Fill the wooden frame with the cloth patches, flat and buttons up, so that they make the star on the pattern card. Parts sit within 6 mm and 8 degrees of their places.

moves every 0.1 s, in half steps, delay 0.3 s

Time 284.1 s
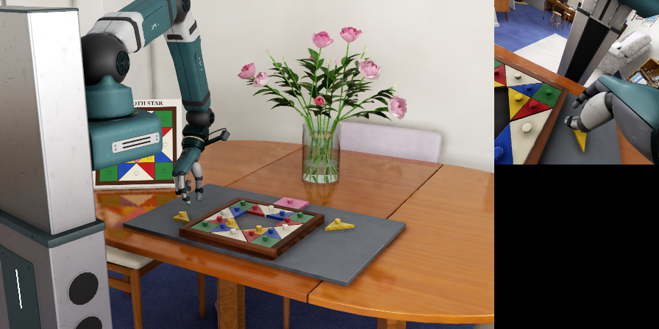C516 R459632636523596483441500420011t515528624i515565625m506544574e449506628

R500520502
hold
hold
hold
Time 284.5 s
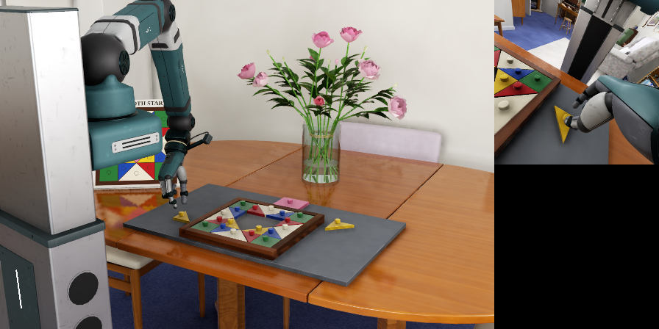C516 R453637639524596485446500416011t515528624i515565625m506544574e444512631

R502516500502500500500
R500530500
R500534500
R500528502t500505500i500496500
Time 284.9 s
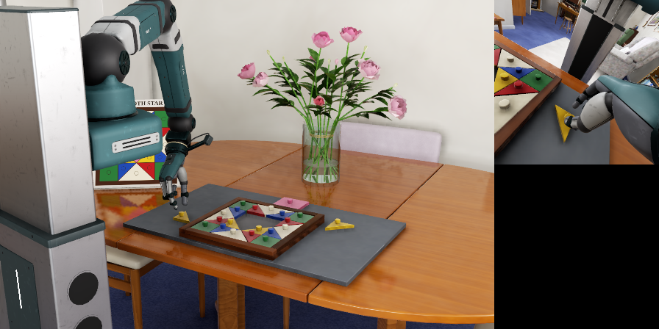C516 R453638639524596485446501416011t515528624i515565625m506544574e444512631

R500518500
Rt500505500i500496500
R500504500t500504500i500495500
Rt500505500
